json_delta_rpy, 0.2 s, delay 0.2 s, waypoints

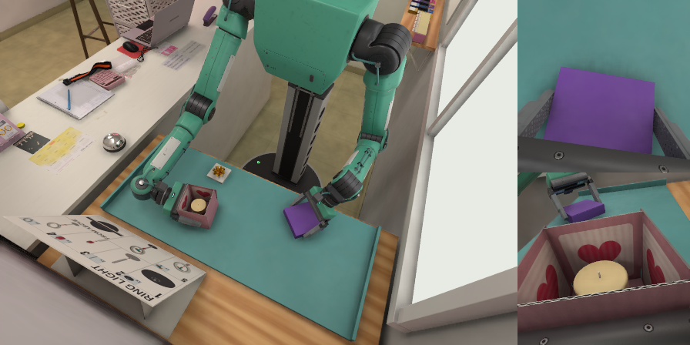R 621 -45 51, -31 91 -27, 94 33 1, 101. L 463 253 34, 46 -38 -80, -64 -77 0, 110. Base. Camera 924 301 900, -52 -26 -82, -52 85 6

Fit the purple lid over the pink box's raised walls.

{"right": {"position": {"x": 0.2, "y": -0.5, "z": -0.8}, "rotation": {"roll": -0.4, "pitch": 0.0, "yaw": -0.1}, "grip": 0.90}, "left": {"position": {"x": -0.2, "y": 0.6, "z": 0.0}, "rotation": {"roll": -0.5, "pitch": 0.5, "yaw": 0.0}, "grip": 0.95}, "base": {"forward": 0.0, "left": -0.2, "turn_left": 0.0}}
